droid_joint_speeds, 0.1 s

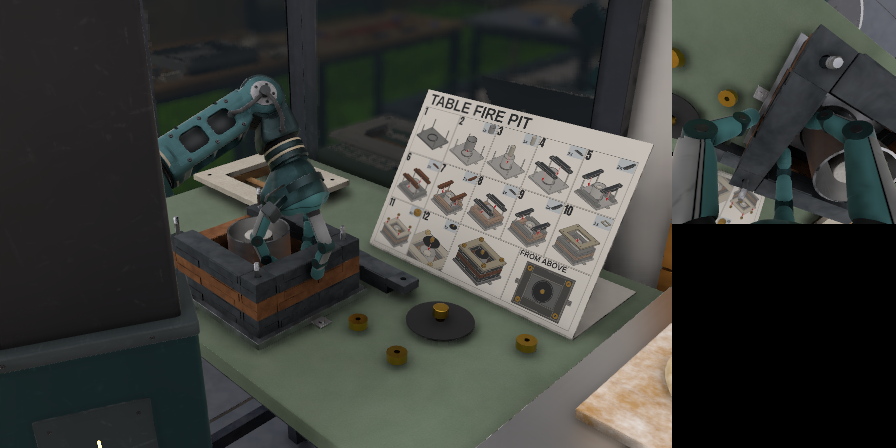R joints 70 -1 110 -42 -102 -106, 114 -300 91, -1 0 -100, 91 41 -1, 55, tips 0 -41 152, 28 16 151, -28 16 151. Torso joints 826. Base. Camera -788 -65 603, 85 -28 -44, -32 -95 -2

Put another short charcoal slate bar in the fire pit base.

[-0.01, -0.01, 0.06, -0.01, 0.01, -0.09, 0.56, 0.000, 0.019, -0.003, -0.014, -0.009, -0.008, 0.014, -0.009, -0.008, 0.000, 0.000, 0.000, 0.00]
